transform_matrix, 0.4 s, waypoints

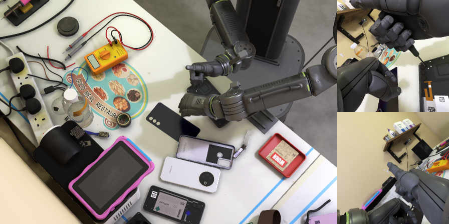R 474 -106 132, 100 -3 4, -4 -98 17, 0, tips 59 78 67, 19 36 49, 5 34 43, -10 33 39, -23 30 41. L 496 -110 38, 0 -21 -98, 0 98 -21, 6, tips 13 -26 104, 13 -53 105, 6 -37 63, -8 -34 55, -18 -33 50. Base. Camera 1045 67 1380, -36 -16 -92, -34 94 -3
right matrix: -0.036 -0.040 0.999 0.474 0.174 -0.984 -0.034 -0.106 0.984 0.173 0.043 0.132; gripper: 0.000; thumb: 0.059 0.078 0.067; index: 0.019 0.036 0.049; middle: 0.005 0.034 0.043; ring: -0.010 0.033 0.039; little: -0.023 0.030 0.041
left matrix: -1.000 -0.003 -0.001 0.496 -0.003 0.978 -0.208 -0.110 0.002 -0.208 -0.978 0.038; gripper: 0.006; thumb: 0.013 -0.026 0.104; index: 0.013 -0.053 0.105; middle: 0.006 -0.037 0.063; ring: -0.008 -0.034 0.055; little: -0.018 -0.033 0.050
base: 0.000 0.000 0.000

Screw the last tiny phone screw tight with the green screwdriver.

right matrix: -0.099 0.339 0.936 0.468 0.148 -0.925 0.351 -0.086 0.984 0.173 0.041 0.134; thumb: 0.054 0.081 0.067; index: 0.019 0.037 0.047; middle: 0.005 0.037 0.044; ring: -0.010 0.035 0.039; little: -0.024 0.031 0.040
left matrix: -1.000 -0.003 -0.001 0.496 -0.003 0.978 -0.208 -0.109 0.002 -0.208 -0.978 0.038; thumb: 0.012 -0.026 0.104; little: -0.017 -0.033 0.050
